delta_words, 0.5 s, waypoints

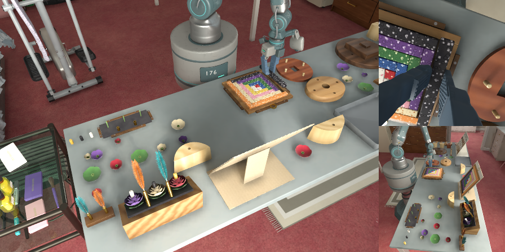R 344 808 1101, 1 100 0, 90 0 43, 18. Base. Camera 860, -3 73 69, 100 5 0

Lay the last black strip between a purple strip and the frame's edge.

R left 1 down 21 near 2 cw 1 close 6 B500500500
